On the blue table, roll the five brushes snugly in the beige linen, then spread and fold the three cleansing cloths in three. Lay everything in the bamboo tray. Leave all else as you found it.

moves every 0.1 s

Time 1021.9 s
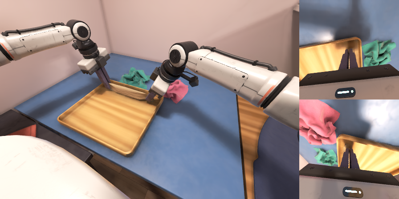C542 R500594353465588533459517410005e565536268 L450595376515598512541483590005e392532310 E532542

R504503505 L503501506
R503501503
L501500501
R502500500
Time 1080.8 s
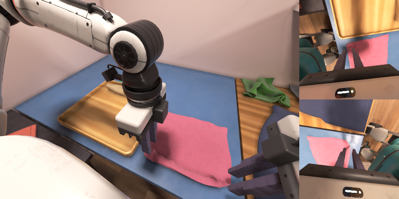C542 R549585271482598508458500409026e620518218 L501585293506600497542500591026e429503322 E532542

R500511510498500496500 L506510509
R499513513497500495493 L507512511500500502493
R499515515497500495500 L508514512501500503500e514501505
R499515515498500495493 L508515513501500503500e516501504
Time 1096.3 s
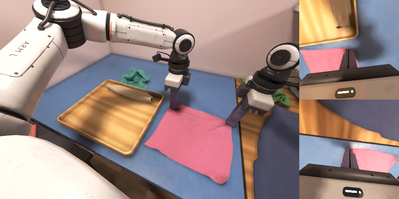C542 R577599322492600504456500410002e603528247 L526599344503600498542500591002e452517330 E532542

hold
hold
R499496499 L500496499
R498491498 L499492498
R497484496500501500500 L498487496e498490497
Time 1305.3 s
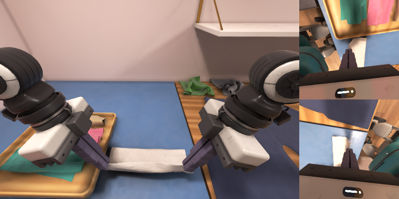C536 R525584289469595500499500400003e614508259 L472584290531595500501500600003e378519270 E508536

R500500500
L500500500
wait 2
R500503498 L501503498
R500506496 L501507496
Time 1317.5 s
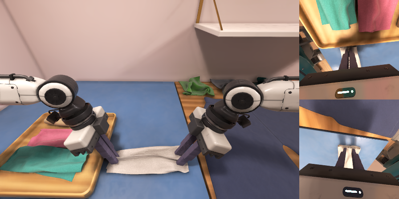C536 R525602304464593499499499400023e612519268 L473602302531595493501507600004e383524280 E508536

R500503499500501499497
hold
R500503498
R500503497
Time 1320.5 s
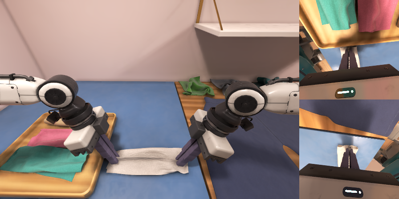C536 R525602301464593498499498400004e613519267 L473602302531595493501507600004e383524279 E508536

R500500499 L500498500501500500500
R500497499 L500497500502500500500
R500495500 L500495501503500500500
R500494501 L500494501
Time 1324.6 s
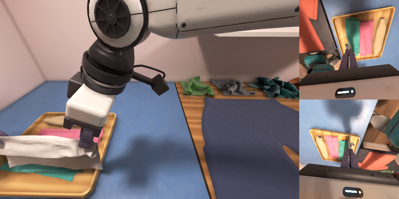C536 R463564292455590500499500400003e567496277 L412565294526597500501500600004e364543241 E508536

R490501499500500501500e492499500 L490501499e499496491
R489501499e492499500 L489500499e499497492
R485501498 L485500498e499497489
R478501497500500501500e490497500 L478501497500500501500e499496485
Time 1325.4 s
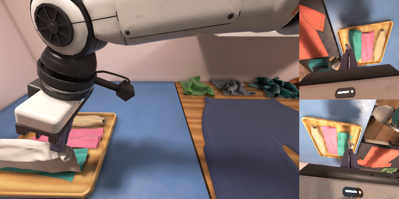C536 R448565290454589500499500400003e553497277 L397566292525597499501500600004e363539230 E508536

R492500499 L492501499
hold
hold
hold
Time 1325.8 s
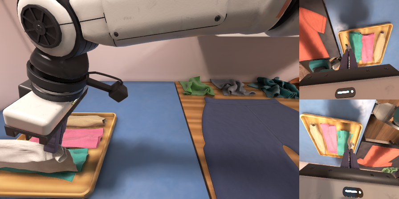C536 R446565290453588500499500400003e551497277 L395566291525597499501500600004e363539229 E508536

hold
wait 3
E505501
E524506
E553514
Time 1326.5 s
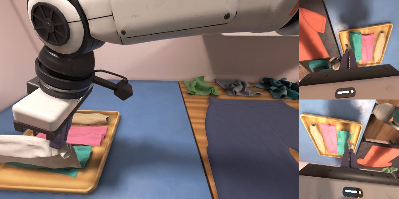C537 R449565293453588503493500400003e554497274 L398566297524597498507500600004e364539237 E511537

E577520
E584521
E568517
hold
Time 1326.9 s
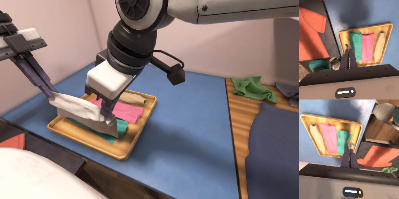C542 R473563307457588518462500408003e566495256 L426564327523597490539500592004e374537281 E530541

hold
hold
hold
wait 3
R499501497 L499501497
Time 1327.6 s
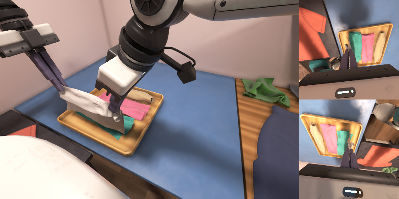C542 R476563308457588519458500409003e567495253 L430563330522597489542500591004e376537286 E532542

R497501493 L497503494e496496489
R495502489 L496505491e494494484
R494503488 L496506490e494495483
R495506489 L496508492e495495484
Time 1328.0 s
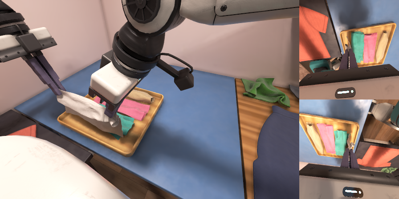C542 R474564304458588520458500409003e567493252 L429565327522597490542500591004e374535280 E532542

R497508492 L497511495e496495486
R498509496 L499513498e497493488
R500511499 L500514501
R502514503 L501515503
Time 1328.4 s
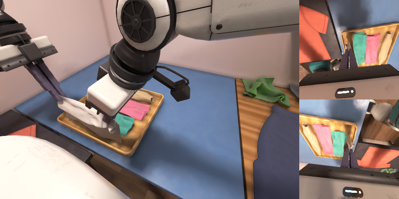C542 R473568302457588519458500409003e566494252 L428571325522597489542501591004e373532275 E532542

R503516507 L502515506
R504516509 L503516507500500501500
R504516509499500501500e501508506 L503516507499500501500
R504517508498500501500 L503515506498500501500
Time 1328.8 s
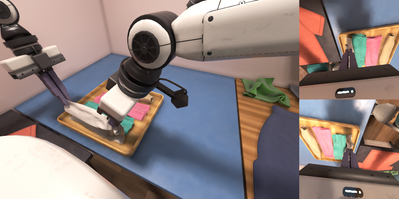C542 R475575305457588519458499409003e567498255 L429578328521597488542502591004e373532277 E532542

R504517507497500501500 L502515505497500502500
R503516506497500501500 L502514504497500502500
R502515504497500502500 L501513503497500501500
R502514503497500502500 L501511503498500501500
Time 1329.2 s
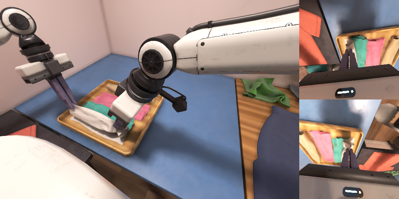C542 R476583308455588514459494409003e568504259 L430585330519597483542507590004e374532281 E532542

R502512503497501501500 L501509502498500502500
R501509501498500501500 L501507501498500501500
R500506501499500501500 L500505501
L500503501499500500500
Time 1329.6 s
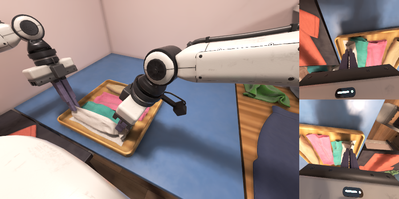C542 R477587309453588512458490410003e569508261 L430588331518596481542510590004e375533283 E532542

R500501500
hold
hold
hold
hold
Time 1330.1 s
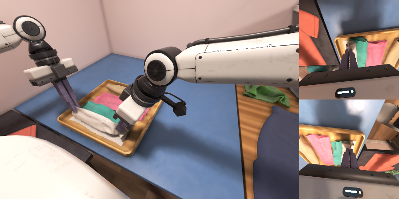C542 R477587309453588512458490410003e569509261 L430588331518596480542511590004e375533283 E532542

R500502500498500500500 L500502500499500501500
R501504501496500501500 L500504500497500502500
R501506501495500503500 L501507501495500503500
R501508501495500503500 L501508502495500503500
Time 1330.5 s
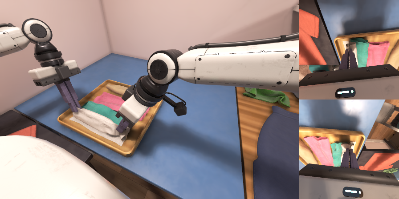C542 R477589309451587507459484410003e569512262 L431590331515596475542517589004e376534286 E532542

R500509502 L501509502
R500508502e497503502 L500509502
R501508501501500499500e497498500 L501508502501500499500
R501508501502500499500 L501508502502500499500
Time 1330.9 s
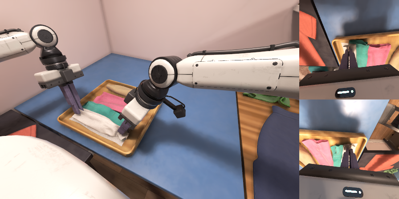C542 R477593310451587506459483410003e569515263 L431594332515596475542517589004e377534288 E532542

R501506501503500499500 L501506502503500499500
R501504501 L500504501503500499500
R501502501501500499500 L500502501
R500501500
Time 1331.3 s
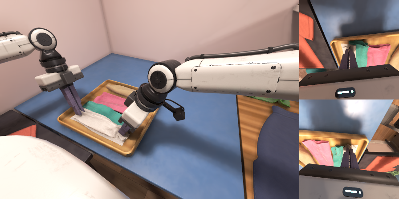C542 R477594310452587509458486410003e569514263 L431596332516596478542514590004e376533287 E532542

hold
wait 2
R500501500501500500500 L500501500501500500500
R500502500502500499500 L500501500502500499500
R500502500503500498500 L500502500504500499500
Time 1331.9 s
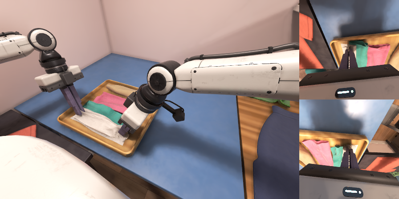C542 R477595310453588510458488410003e568513263 L431596332517596479542512590004e376533286 E532542

R500502499504500498500 L500502499506500499500
R500503499505500498500 L500502499506500498500
R500503500506500497500 L500502500507500498500
R500504499506500497500 L500502500507500498500
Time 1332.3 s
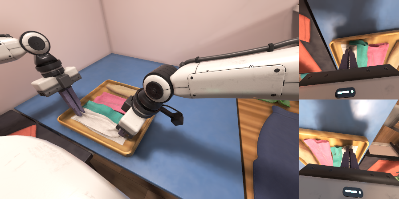C542 R477596310456588517458496409003e566509262 L431597332519598488542503591004e374531280 E532542

R500503499505500497500 L499501500506500498500
R500503500503500498500 L499501500504500499500
R500503500502500499500 L500502500503500499500
L500501500
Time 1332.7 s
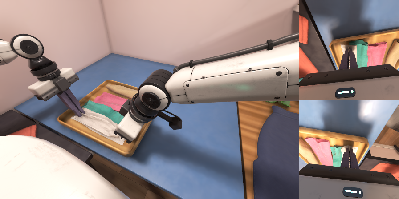C542 R477597310458588522458503409003e564505260 L431597332521598495542495591004e373530275 E532542

R500501500501500499500
hold
hold
R500501500500500500510 L500501500500500500510
R500501500500500500509 L500501501500500500508
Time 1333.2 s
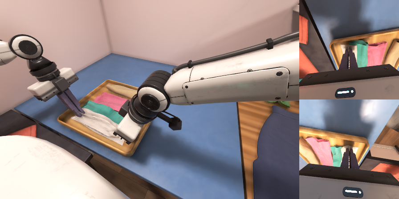C542 R477597310459588523458504409003e563505260 L431597332521598496542495591004e373530274 E532542

hold
hold
L500500500
hold
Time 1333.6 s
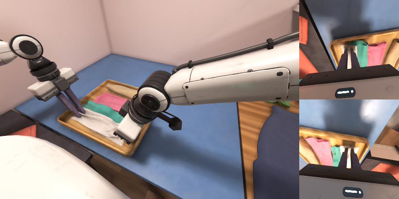C542 R477597310459588523458504409012e563505260 L431597332521598496542495591012e373530275 E532542

hold
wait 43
R500501500499500500504 L500500500500500500504
hold
R500501501500500500509 L500501501500500500509
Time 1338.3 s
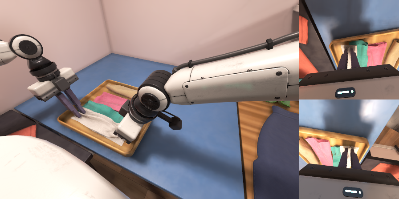C542 R477597310459588522458503409012e563505260 L431597332521598496542495590017e373530274 E532542

R501501502 L501501502
R501501503500500500512 L501500502500500500503
R501501503 L501500503
R501501503 L501500503
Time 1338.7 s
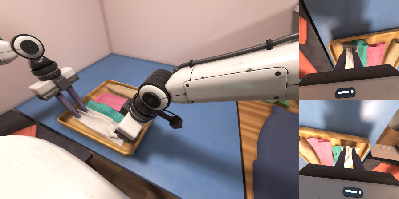C542 R478597311459588523458504409024e564506261 L432597333521598496542495590024e373530276 E532542

R501501503 L501501503
R501501503 L501501503
R501501502 L501500502
R501501502 L501500502
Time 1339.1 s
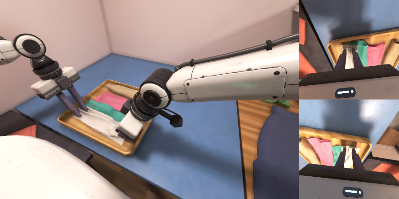C542 R478597312459588523458504409024e564506261 L432597334521598496542495590024e373530277 E532542

hold
hold
hold
R501499501 L500498500
R501496501 L500496500
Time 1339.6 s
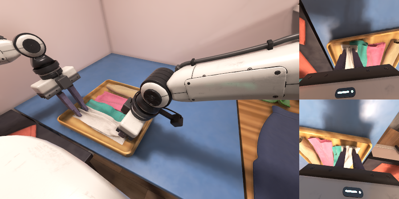C542 R478597312459588522458503409025e564506261 L432597334521598496542495590024e373530277 E532542

R500492501499500500500e501497498 L500493500499500501500
R499489500499500501503e501496498 L500490500499500501504
R500487500499500501500 L500488500498500501500
R500486500499500501505 L500487500498500501506
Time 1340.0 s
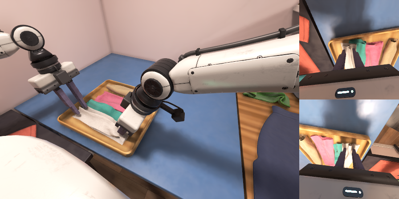C542 R478592312458588521458502409030e565505260 L432592334520598494542498591030e374531278 E532542

R499485500 L500487500498500501500
R499486499499500500500 L499488499
R500489499 L499491499499500500500
R500493500499500500500 L500493500499500500500
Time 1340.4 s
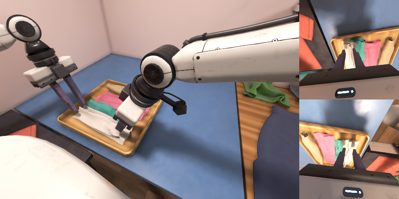C542 R478586312458588520458501409030e567504259 L432587334519598492542499591030e374531280 E532542

hold
R500499500
hold
hold
R499503499501500500503 L500502500501500500500
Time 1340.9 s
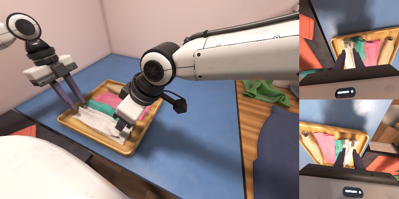C542 R478586312458588520458500409030e567504259 L432587334519598492542499591030e374531280 E532542

R498506499502500499506 L500503499504500500500e497503492
R497509498503500499500 L500504499506500500500e496501488
R496510498503500499500 L501505498507500499497
R497511498503500499500 L501507498506500499497
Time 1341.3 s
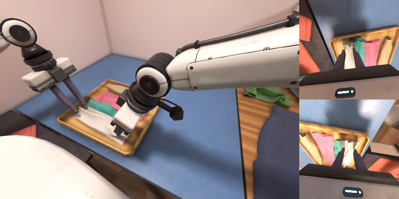C542 R477590311459588524458505409036e565503259 L432589334520598501542491590030e373531276 E532542

R499510498503500499500 L501507499505500498500
R500509499502500499500e497501501 L501506500504500498500
R499507500501500499495e500504502 L500506500503500499495
R499506500501500499500e499503502 L500505500
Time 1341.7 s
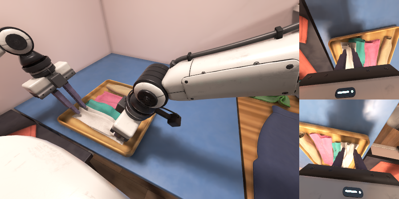C542 R476593311460588526458508410036e563503259 L432592334521597506542485590022e372531271 E532542

R500504500501500499493 L500503500501500499496
R500502499 L499501499
R500501499500500500497e502503501
R500501499501500500500e502503501 L500501499501500500500
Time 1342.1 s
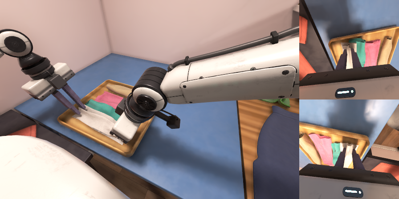C542 R476594310461588527458509410026e563503260 L432592333522597507542484589018e371530269 E532542

R499501498 L500502498502500499497
R499500498501500500497 L499502497
R499501498e501502501 L499501498501500499500
R499502499e503505502 L499502499
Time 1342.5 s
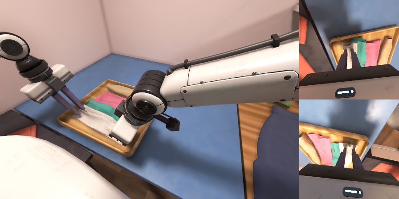C542 R476595310461588528458510410023e563504260 L432593332524597509542481589015e371530266 E532542

R499502499500500499500e503507503 L499504499501500500500
R500502499e501504502 L499505499
R500503500 L500505499501500500500
R500503500 L500505500
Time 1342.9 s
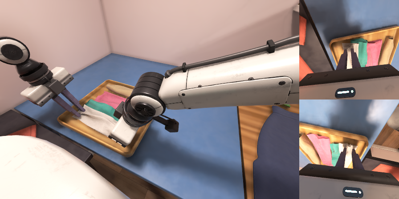C542 R476596309462588528458511410023e563506261 L432595332524597510542480589015e371530265 E532542

R500503500 L500505500501500499500
L500505500
R500502499
L500501500
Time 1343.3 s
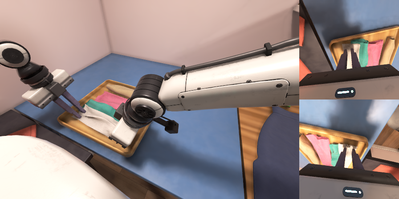C542 R476597309462588528458510410023e563506261 L432597332524596511541479589015e371530264 E532542

L500501500
hold
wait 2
R500502501 L500502500
R500503501500500500505 L500503500500500500503
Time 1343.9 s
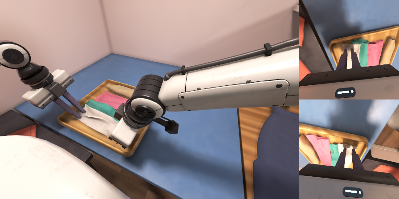C542 R476597309462588528458511410023e563506261 L432597332524596511541479589015e371530264 E532542

R500503500
hold
hold
R500502500500500500504 L500503500500500500507
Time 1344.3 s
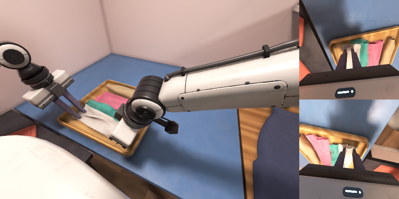C542 R476597309461588528458511410027e563506261 L432597332524596511541479589018e371530264 E532542

L500503500499500500500
R500502500499500500504 L499503500498500501505
R501502501 L500503500498500501500
R501502501499500500500 L501503501497500501500
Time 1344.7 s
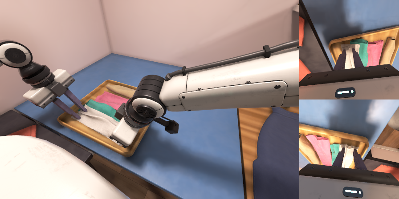C542 R476597310461588528458510410035e564507261 L432597332524597510541481589026e371530266 E532542

R501502502499500500500 L501503502497500501500
R501502502499500500500 L501503502497500501500
R501502502499500500500 L501503502498500501500
R501502503499500500500 L501503502498500501500
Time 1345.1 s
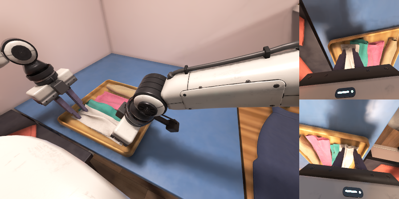C542 R476597310460588526458508410035e565508262 L432598333522597506542485590027e371530270 E532542

hold
R501502501
hold
hold
R501503501498500500500 L500503501498500501500
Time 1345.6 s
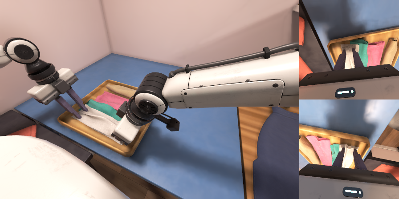C542 R476597311460588526458508410035e565509262 L432598333521598505542486590026e372530271 E532542

R501503501497500501500 L500503501497500501500
R501503501497500501500 L501503501497500501500
R501503500497500501504 L501503500497500502504
hold
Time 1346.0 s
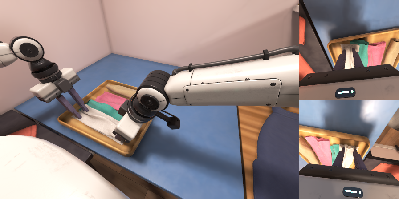C542 R476597311458588523458503409035e567512263 L432598333519598500542492590026e373531275 E532542

L500503501499500500500
hold
R500504501500500499505 L501503500499500500507
hold
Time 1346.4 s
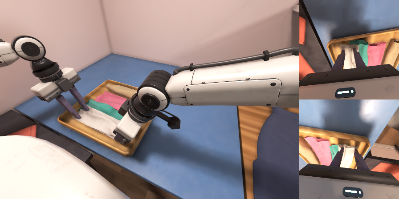C542 R476597311458588522458503409043e567512263 L432598334519598500542492591034e373531276 E532542

R501503501499500500504 L500503500500501500504
R501503502 L500503501
R502503502499500500504 L500503501499500500505
R502503502 L501503502
